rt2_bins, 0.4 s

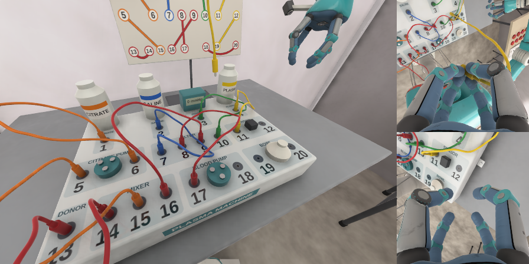R 534 -261 997, -30 30 -91, 0 -95 -31, 42, tips 0 -27 123, 28 0 123, 0 28 123, -28 0 123. L 428 104 1315, -2 -55 -84, 80 -51 31, 6, tips 0 15 122, 6 0 122, 0 -4 122, -13 0 122. Base. Head 0 41. Camera 161 0 1078, 75 0 -66, 0 -100 0

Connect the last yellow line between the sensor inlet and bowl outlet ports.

0 131 126 127 127 132 116 172 128 128 128 128 128 128 128 128 128 128 128 128 147 56 129 116 114 114 255 128 129 129 129 128 129 128 127 129 127 128 129 128 128 128 128 128
